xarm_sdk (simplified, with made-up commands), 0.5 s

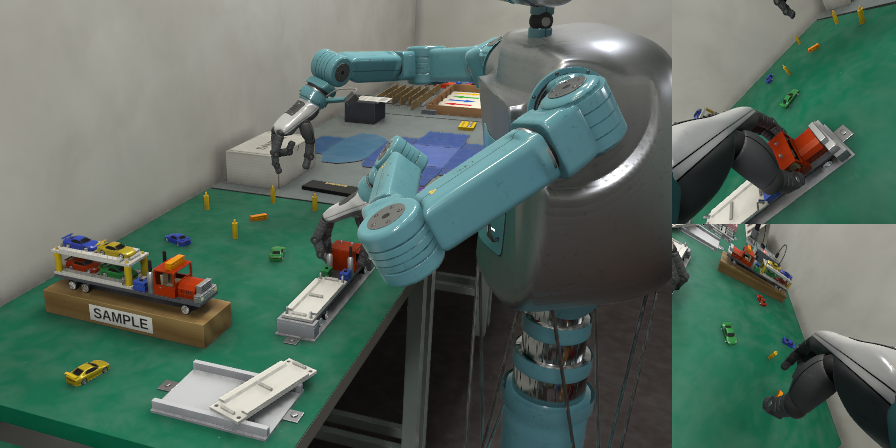R 511 -270 140, -1 0 -100, 87 50 -1, 31, tips 15 15 124, 15 79 125, 6 44 74. L 399 2 47, -1 0 -100, -94 35 1, 45, tips 15 -16 124, 23 -75 125, 6 -76 124. Base. Camera 407 1249 589, 1 -93 -36, -100 -1 1
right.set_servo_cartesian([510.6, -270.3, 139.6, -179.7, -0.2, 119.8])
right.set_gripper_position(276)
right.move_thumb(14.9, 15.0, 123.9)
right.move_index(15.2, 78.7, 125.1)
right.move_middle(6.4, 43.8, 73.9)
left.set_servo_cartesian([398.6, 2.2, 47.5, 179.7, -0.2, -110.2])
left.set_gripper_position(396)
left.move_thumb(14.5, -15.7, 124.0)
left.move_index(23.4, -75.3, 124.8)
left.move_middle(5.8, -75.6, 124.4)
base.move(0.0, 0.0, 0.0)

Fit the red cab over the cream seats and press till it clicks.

right.set_servo_cartesian([591.5, -317.9, 50.7, -180.0, -0.1, 118.9])
right.set_gripper_position(279)
right.move_thumb(15.0, 14.9, 124.0)
right.move_middle(6.4, 43.9, 74.1)
left.set_servo_cartesian([397.4, 3.2, 48.5, 179.6, -0.1, -110.3])
left.set_gripper_position(451)
left.move_thumb(14.6, -11.9, 124.1)
left.move_index(23.6, -78.4, 124.5)
left.move_middle(5.9, -77.9, 124.3)
base.move(0.0, 0.1, 0.0)
